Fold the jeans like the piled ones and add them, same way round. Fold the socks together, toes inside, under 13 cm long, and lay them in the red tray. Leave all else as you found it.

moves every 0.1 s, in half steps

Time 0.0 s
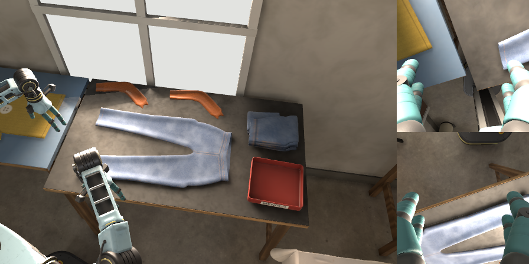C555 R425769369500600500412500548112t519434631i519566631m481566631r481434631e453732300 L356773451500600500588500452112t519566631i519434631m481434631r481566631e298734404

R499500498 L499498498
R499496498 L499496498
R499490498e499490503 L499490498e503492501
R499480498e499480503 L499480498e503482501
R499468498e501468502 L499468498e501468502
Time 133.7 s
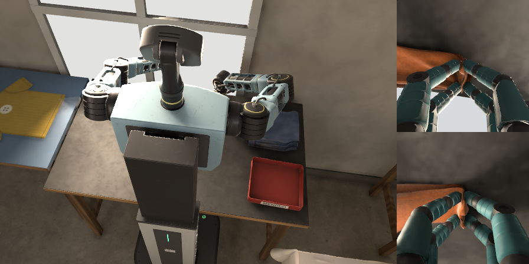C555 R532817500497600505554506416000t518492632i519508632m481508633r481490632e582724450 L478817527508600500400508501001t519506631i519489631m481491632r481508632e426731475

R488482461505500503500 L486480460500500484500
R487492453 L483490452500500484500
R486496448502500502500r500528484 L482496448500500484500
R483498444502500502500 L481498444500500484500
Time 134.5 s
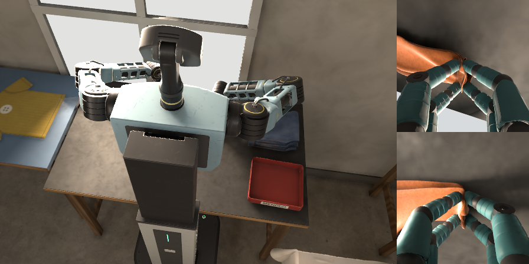C555 R527814482495599509554511417000t518492632i519508632m481508633r481490632e589722445 L473814510526597500403526501001t519506631i519489631m481491632r481508632e401731469

R483500440 L483500438498500486500
R483500440 L483500440498500486500t500483491e451494473
R483500440 L481502440498502486500r500475485
R483502440 L481502440500502486500
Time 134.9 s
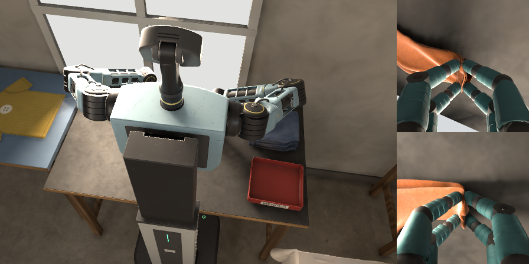C555 R524814473495599509554511417000t518492632i519508632m481508633r481490632e590723444 L471814501532595500405532501000t519506631i519489631m481491632r481508632e392730464

R483504440 L481504440500500488500
R485504442 L483504440498500488500
R486506446 L485506444498500488500
R489508451 L487508451499500490500
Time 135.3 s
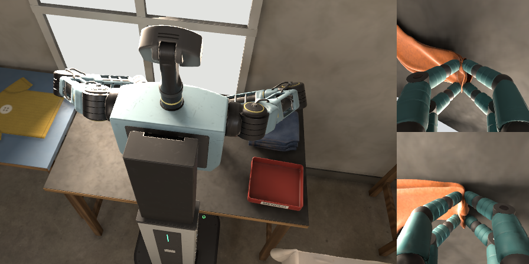C555 R521815463495599509554511417000t518492632i519508632m481508633r481490632e591726442 L468815490540592500408540501000t519506631i519489631m481491632r481507632e385730459

R490510459 L490512461499500492500
R494510471 L494514471499500494500
R495510479 L495512479
L498508486
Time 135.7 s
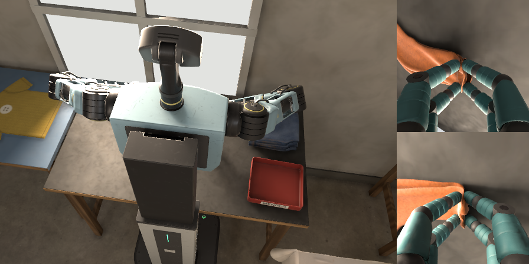C555 R520816457495599509554510417000t518492632i519508632m481508633r481490632e590728441 L466817485543590499410543501000t519506631i519489631m481491632r481507632e382730455

hold
hold
hold
hold
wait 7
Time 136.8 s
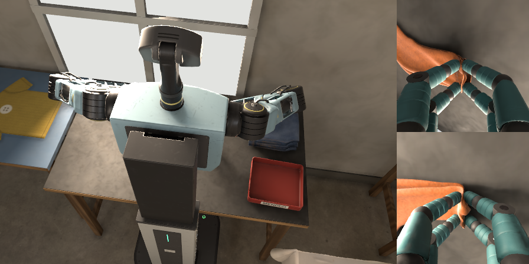C555 R520817456495599509554510417000t518492632i519508632m481508633r481490632e590728441 L466818484544590499410544501000t519506631i519489631m481491632r481507632e382730455

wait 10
R500496498
R500492500498498498500
R498484502495498497500
R495478505493498495500
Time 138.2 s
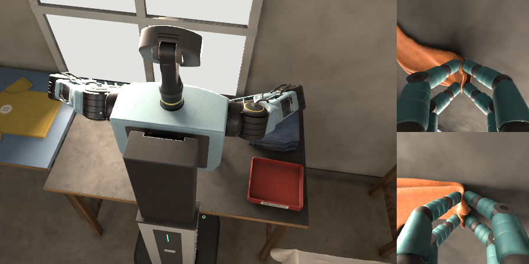C555 R520815457496600507555508417000t518492632i519508632m481508633r481490632e590728441 L466818484544590499410544501000t519506631i519489631m481491632r481507632e382730455

R493474507491496495500
R489472510489494494500e480480527
R488470514487494492500
R486470516484494490500
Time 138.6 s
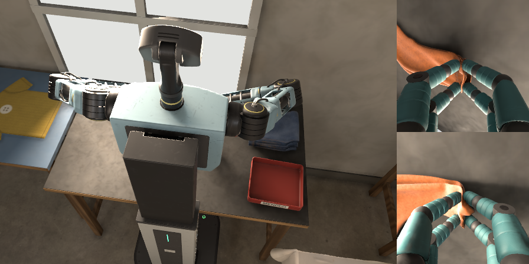C555 R518811459500600501558501418000t518492632i519508632m481508633r481490632e587725445 L466818484544590499410544501000t519506631i519489631m481491632r481507632e382730455

R482472517484492488500 L500500498
R481474519482490487500
R479476523482488487500
R477480524481488485500
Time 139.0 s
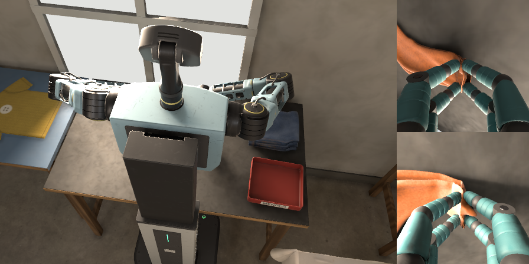C555 R515806462508599490562487422000t518492632i519508632m481508633r481491632e580723451 L466818484544590499410544501000t519506631i519489631m481491632r481507632e382730455

R475486524481488485500
R475492524483486484500
R473498524483486484500
R474502526483486484500
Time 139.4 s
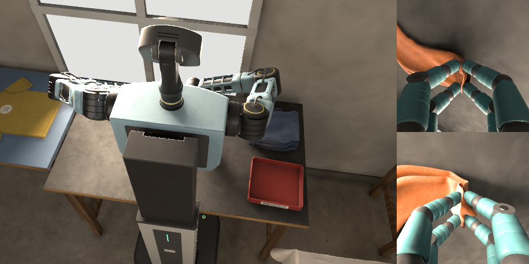C555 R511805466517597482565475429000t518492632i519508632m481508633r481491632e570723457 L466818484544590499410544501000t519506631i519489631m481491632r481507632e382730455

R471506525483486484500
R473510524485486484500
R475512522488486486500r500527485
R477514520488488488500m500472483
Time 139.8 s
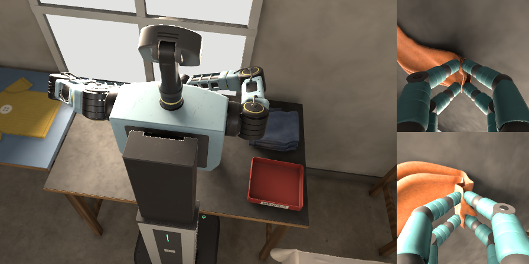C555 R507807470528592474568462437000t518492632i519508632m481509633r481491632e557725460 L466818484544590499410544501000t519506631i519489631m481491632r481507632e382730455

R478518517490490489500
R480522515492490489500
R483524511495490491500
R487522508497492494500
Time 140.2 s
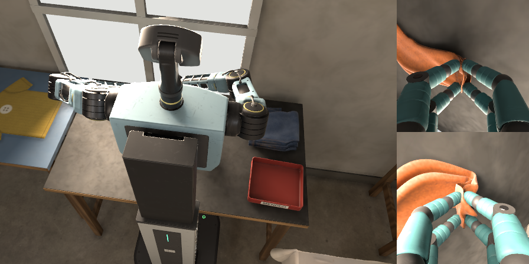C555 R503810473536588470568453444000t518492632i519508632m481509633r481491632e545728460 L466818484544590499410544501000t519506631i519489631m481491632r481507632e382730455

R491518505499494496500
R494514503500496498500
hold
hold
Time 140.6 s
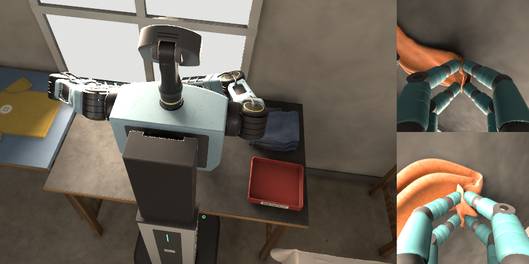C555 R501813474539587470569451446000t518493632i519508632m481509633r481491632e541730459 L466818484544590499410544501000t519506631i519489631m481491632r481507632e382730455

hold
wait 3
R504500497
hold
hold
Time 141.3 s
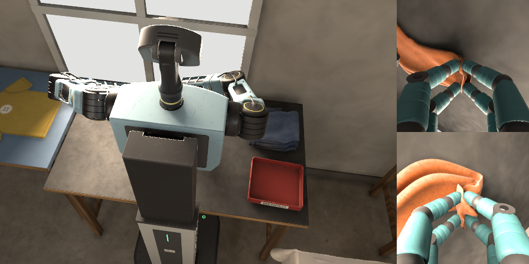C555 R502813474538587471569452446000t518493632i519508632m481509633r481491632e541730459 L466818484544590499410544501000t519506631i519489631m481491632r481507632e382730455

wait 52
R500498500
R498500502
R497502505500500502500
R495504507503500504500
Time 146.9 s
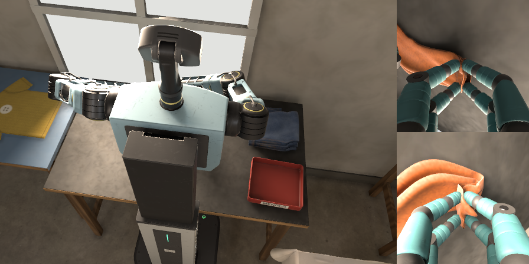C555 R501813475538588471569452446000t518493632i519508632m481509633r481491632e540730459 L466818484544590499410544501000t519506631i519489631m481491632r481507632e382730455

R495504509
R493504509503500504500
R493504509503500504500
hold
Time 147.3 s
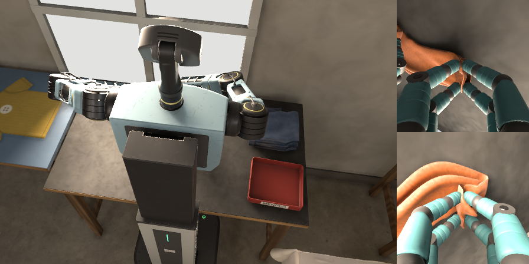C555 R500814477537589471570454446000t518492632i519508632m481509633r481491632e539730458 L466818484544590499410544501000t519506631i519489631m481491632r481507632e382730455

hold
hold
hold
R500498500505500505500t500516491i500477486m500475485r500524487
R498498500507500509500t500505496i500490494m500489493r500511494
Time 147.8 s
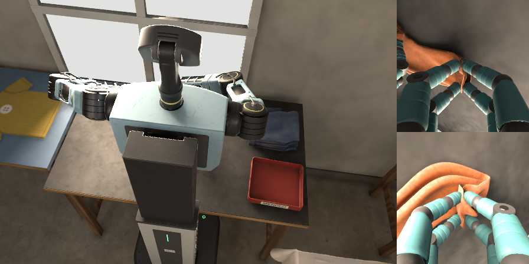C555 R500815477535589473571455445000t518492632i519508632m481509633r481491632e539730458 L466818484544590499410544501000t519506631i519489631m481491632r481507632e382730455

R494498503512500514500t500493499i500506498m500505497r500495498
R493500505513500518500t500488500i500512500m500510499r500489500
R491500505515500520500t500487501i500513500m500511499r500488500
R491500507515500520500t500493501i500508501m500508500
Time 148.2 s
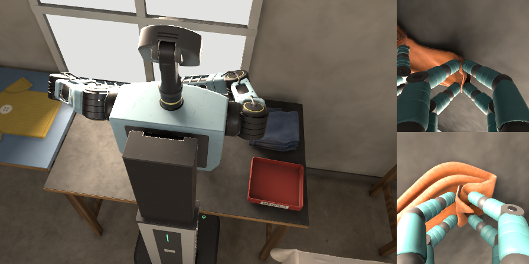C555 R498815479527594480574466442019t518482631i519517631m481517631r481483631e545729459 L466818484544590499410544501000t519506631i519489631m481491632r481507632e382730455

R491498507515500520500t500498500i500503500m500503500r500497500
R491498507515500520500t500501500
R489500506515500520500
R489500506515500520500
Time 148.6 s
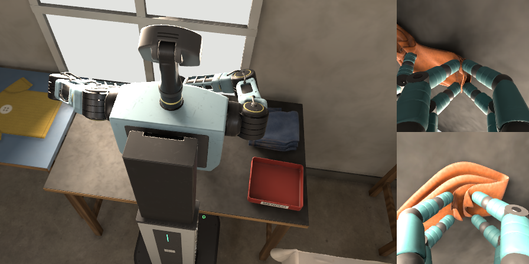C555 R496815480516598488578481440023t518480631i519520631m481520631r481480631e551728459 L466818484544590499410544501000t519506631i519489631m481491632r481507632e382730455

R489500508513500516500
R489500508510500515500
R489500508510500513500
R489500506508500513500
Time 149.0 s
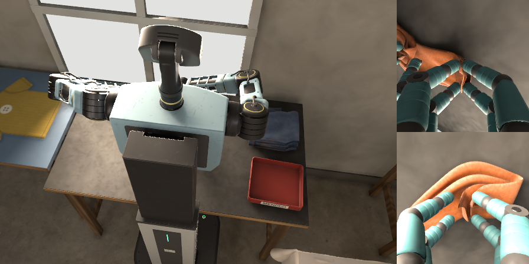C555 R493815482507600495579492439023t518481631i519520631m481520631r481480631e554728459 L466818484544590499410544501000t519506631i519489631m481491632r481507632e382730455

hold
hold
R500498500502500502500
hold
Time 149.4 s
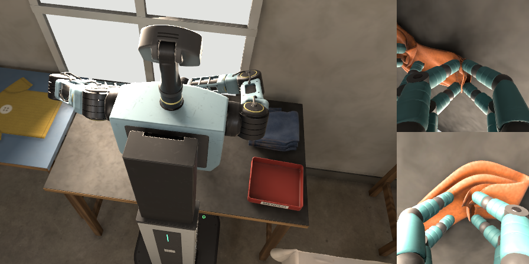C555 R492815483503600497579496439023t518481631i519520631m481520631r481480631e555728459 L466818484544590499410544501000t519506631i519489631m481491632r481507632e382730455

hold
hold
R504492497t500488500i500512500m500511500r500489500
R504482497502502502500t500476500i500523500m500523500r500477500
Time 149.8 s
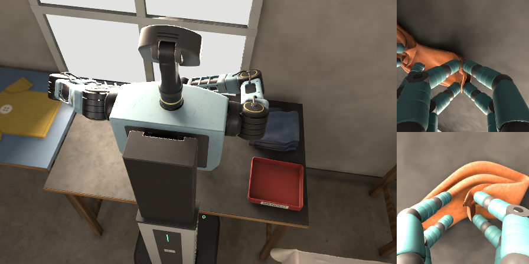C555 R492814483503600498579497439036t518474632i519525631m481525631r481475631e556728459 L466818484544590499410544501000t519506631i519489631m481491632r481507632e382730455

R505466495503504504500t500467500i500533500m500533500r500467500
R507454493503506506500t500474500i500528500m500528500r500472500
R515448490503508504500t500485499i500518499m500518499
R522446487502512502500m500508499
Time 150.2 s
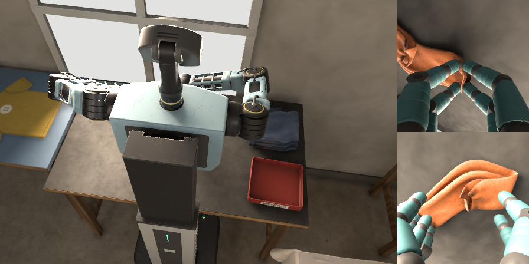C555 R494807482500600500577500436096t518444632i519555632m481555632r481445632e560724459 L466818484544590499410544501000t519506631i519489631m481491632r481507632e382730455

R534450483500522500500
R545454479500530500500
R559460475498538500500
R567464474498542500500
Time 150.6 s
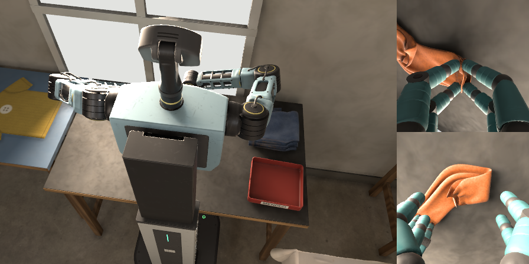C555 R500800479500600501566501425099t518443631i519557631m481557631r481443631e570720458 L466818484544590499410544501000t519506631i519489631m481491632r481507632e382730455

R569472473498544500500
R569480473500544498500
R565488476500542498500
R561492477498540498500
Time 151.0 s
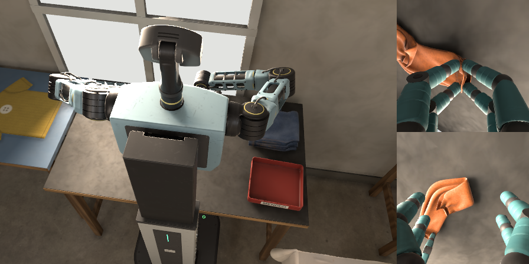C555 R512796475500600501545501411099t518443631i519557631m481557631r481443631e581718452 L466818484544590499410544501000t519506631i519489631m481491632r481507632e382730455

R558496479498538500500
R558496479498538500500e546490467
R558498479500538500500
R556496479500538498500
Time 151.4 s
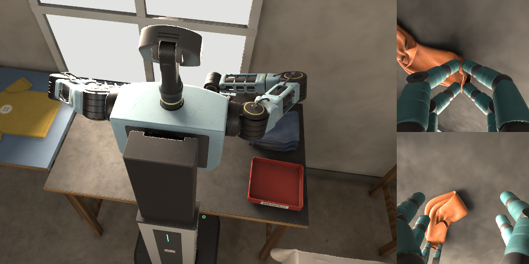C555 R523795472500600501521501402099t518443631i519557631m481557631r481443631e590717446 L466818484544590499410544501000t519506631i519489631m481491632r481507632e382730455

R556496479500538498500
R556498479498538498500
R556498481498538500500
R554498482500538500500
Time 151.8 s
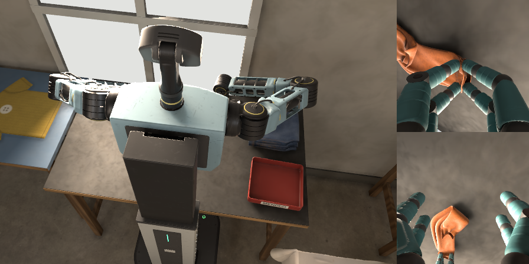C555 R532795469500600500498500400099t518443631i519557631m481557631r481443631e597716439 L466818484544590499410544501000t519506631i519489631m481491632r481507632e382730455

R548498485500534500500
R542500486500530500500
R533500489500524498500
R523500492500516498500
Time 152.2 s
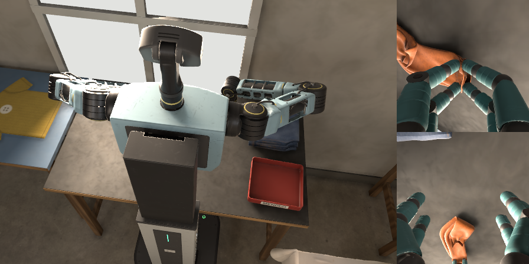C555 R539795467500600500480500402099t518443631i519557631m481557631r481443631e602715432 L466818484544590499410544501000t519506631i519489631m481491632r481507632e382730455

hold
R506500497500504500500
hold
hold
R500498498
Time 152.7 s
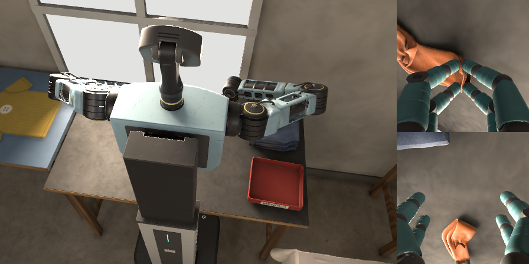C555 R540795466500600500478500403099t518443631i519557631m481557631r481443631e603715431 L466818484544590499410544501000t519506631i519489631m481491632r481507632e382730455

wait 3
R498500498
hold
hold
R500498498
hold
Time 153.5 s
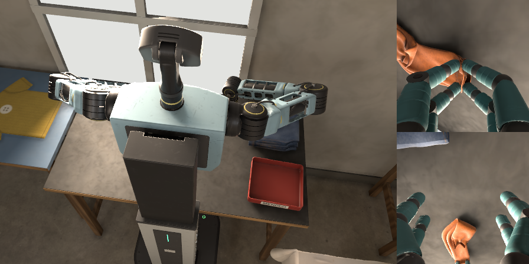C555 R540795466500600500478500403099t518443631i519557631m481557631r481443631e603715431 L466818484544590499410544501000t519506631i519489631m481491632r481507632e382730455

hold
hold
L502494500500500502500
L502490500501502506500
L508482499501502510500
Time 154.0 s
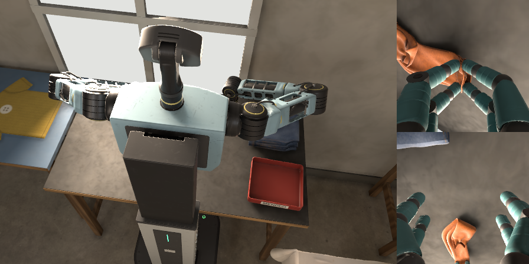C555 R540795466500600500478500403099t518443631i519557631m481557631r481443631e603715431 L466817484542591499409542502000t519506631i519489631m481491632r481507632e382730455

L510474499500502516500
L516468498501504520500
L518464497502504524500
L520462497502506526500
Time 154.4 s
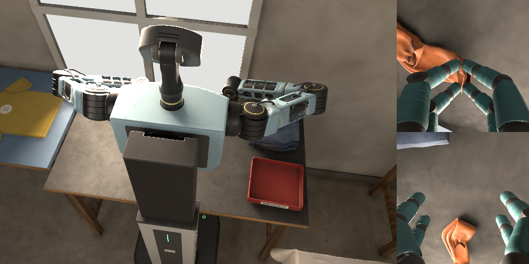C555 R540795466500600500478500403099t518443631i519557631m481557631r481443631e603715431 L469812484531595499405531503000t519506631i519489631m481491632r481508632e385729459

L523462494502508526500e540490540
L527464494502510526500
L529464494502512524500
L533466493502514524500
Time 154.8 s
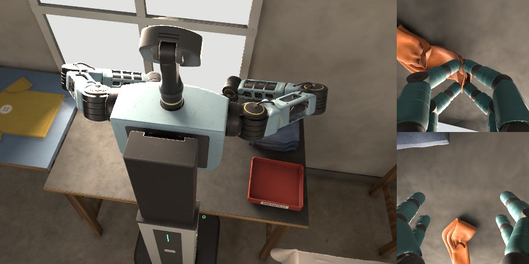C555 R540795466500600500478500403099t518443631i519557631m481557631r481443631e603715431 L472806483518598499402518509000t519506631i519489631m481491632r481508632e392728465

L535470493502516524500
L537476492504516524500
L537482490504516524500
L537486490505518521500
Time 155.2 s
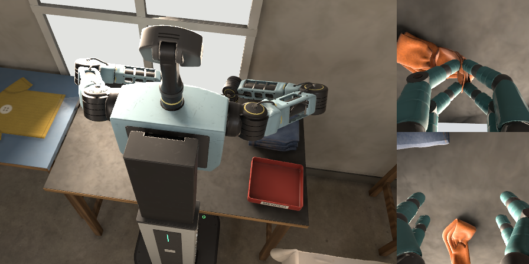C555 R540795466500600500478500403099t518443631i519557631m481557631r481443631e603715431 L479802482502600499402502519000t519506631i519490631m481492632r481508632e403727471

L539488488505518521500
L539490488507518521500
L540492486508518523500
L540494486507518521500
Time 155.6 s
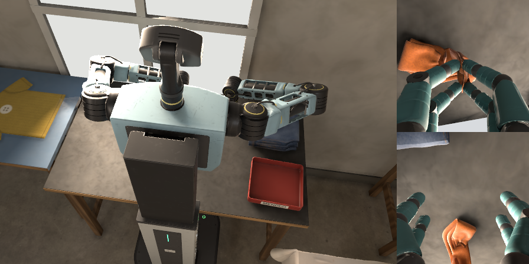C555 R540795466500600500478500403099t518443631i519557631m481557631r481443631e603715431 L486800480489599503405489530000t519506631i519490631m481492632r481508632e415727475

L542496484507518521500
L540498484507518519500
L540502484509518519500
L538508484509516519500
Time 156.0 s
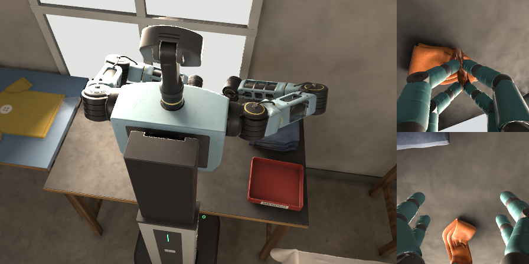C555 R540795466500600500478500403099t518443631i519557631m481557631r481443631e603715431 L493800478478597509411476539000t519506631i519490631m481492632r481508632e429728477

L538516484509516519500
L536520484509516519500
L534524485511516517500
L530526485510514513500
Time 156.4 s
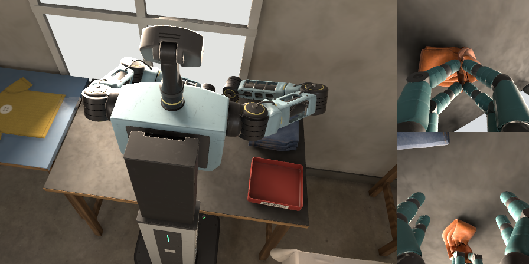C555 R540795466500600500478500403099t518443631i519557631m481557631r481443631e603715431 L499804476468593517418464545000t519506631i519490631m481492632r481508632e442729474

L526528486507512509500
L521526489505510507500
L515524492505508505500
L511520492505506503500
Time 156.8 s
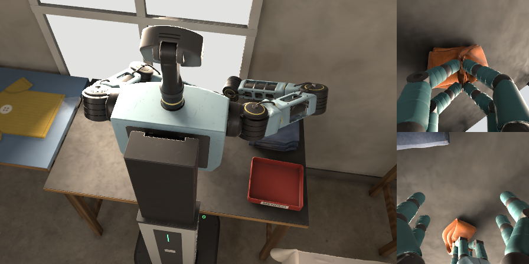C555 R540795466500600500478500403099t518443631i519557631m481557631r481443631e603715431 L503809475465591522423459548000t519506631i519490631m481492632r481508632e450731471

L507516493502504502500
hold
L500504498500502500500
hold
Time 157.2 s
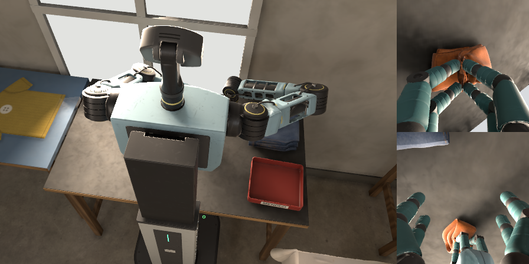C555 R540795466500600500478500403099t518443631i519557631m481557631r481443631e603715431 L503810474465591523424458549000t519506631i519490631m481492632r481508632e452732470

hold
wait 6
R506496497500504500500 L500500498500500498500
R514494496500506500500 L501502496497500496500
R521492495500510500500 L505502493497500494500
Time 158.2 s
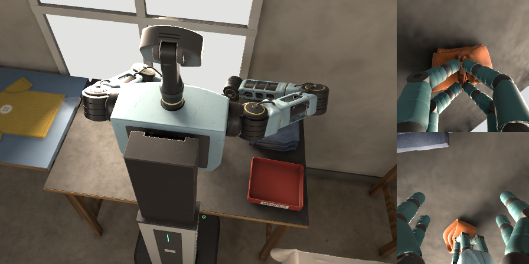C555 R541794466500600500476500403099t518443631i519557631m481557631r481443631e604715430 L504811474465591522423459549000t519506631i519490631m481492632r481508632e452733470

R523492494500510500500 L507502493497500494500
R523492494500510500500 L507502493497500492500
R523492494500510500500 L507502495495500493500
R521492495500510498500 L505502495495500493500
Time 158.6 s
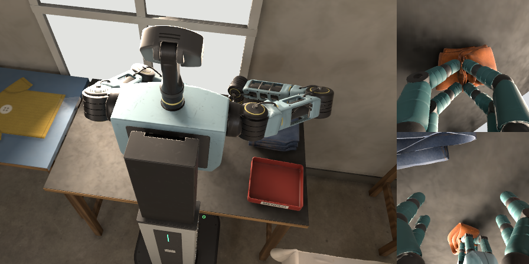C555 R546793466500600500470500404099t518443631i519557631m481557631r481443631e606713426 L505811473469593520422463550000t519506631i519490631m481492632r481508632e451733470

R522492497500510498500 L505502495495500495500
R514494498
R508496497 L501500496
hold
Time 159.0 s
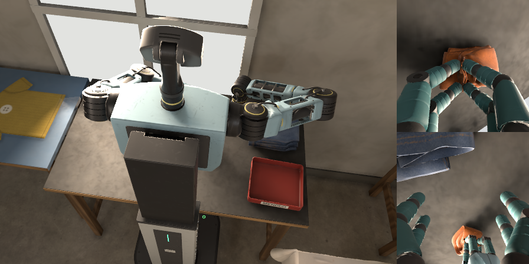C555 R549792465500600500466500406099t518443631i519557631m481557631r481443631e608713423 L506812473471594518421466551000t519506631i519490631m481492632r481508632e451733470

hold
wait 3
R496500499
hold
hold
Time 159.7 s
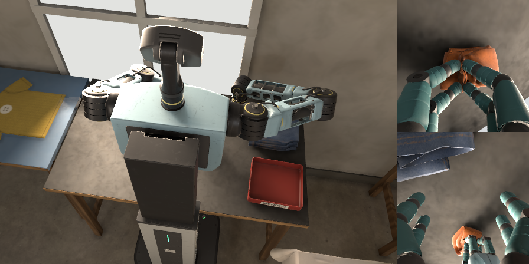C555 R549792465500600500466500406099t518443631i519557631m481557631r481443631e608713423 L506812472471594518421466551000t519506631i519490631m481492632r481508632e451733470

hold
L500500498499500496500i500525486m500526485
L501502496497500492500t499490494i500518491m500518490r500483490
L505502493492500487500t499503498i500503497m500502496r500499496
L507502493490500485500t500512500i500492500m500490499r500510499
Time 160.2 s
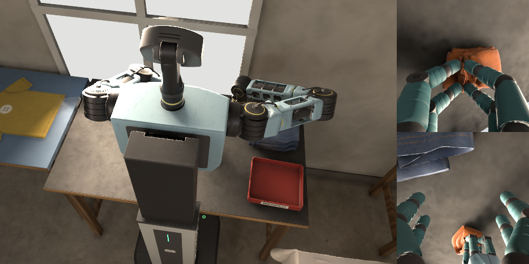C555 R549792465500600500466500406099t518443631i519557631m481557631r481443631e607713423 L507812472474595516420470552001t519508630i519490631m481492631r481509631e449734470

L509502491489500483500t500513501i500490500m500488500r500512500
L511502490489500483500t500511501i500489501m500488501r500511501
L511502490489500481500t500504500i500495500m500494500r500505500
L511500490489500481500m500498500r500501500
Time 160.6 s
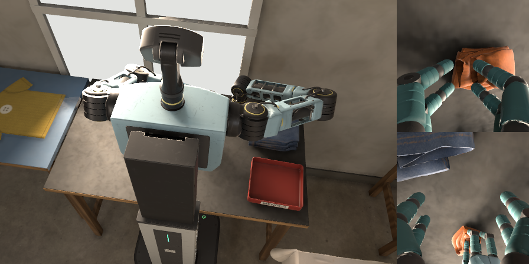C555 R549792465500600500466500406099t518443631i519557631m481557631r481443631e607713423 L510813470485598509417483553024t519520631i519480631m481480631r481520631e446734471

L511500490489500481500t500499500
L511502490489500483500m500501500
L511502490492500487500
L511500490492500489500
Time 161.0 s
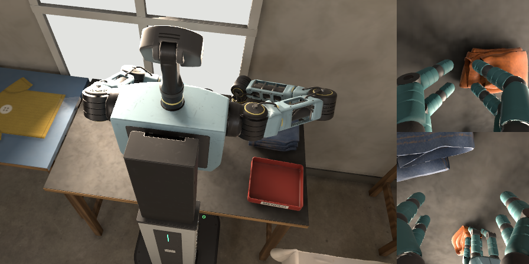C555 R549792465500600500466500406099t518443631i519557631m481557631r481443631e608713423 L512813469494600504416493554023t519520631i519480631m481480631r481520631e442735471

L511500490495500491500
L511500490495500493500
L511500490497500492500
L511500490497500494500
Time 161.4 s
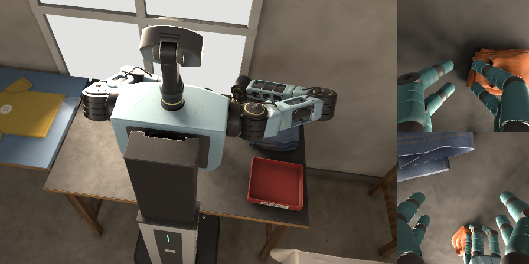C555 R549792465500600500466500406099t518443631i519557631m481557631r481443631e608713423 L514813467498600501416498554023t519520631i519480631m481480631r481520631e442736471

hold
L503498495
L500498498500500498500
hold
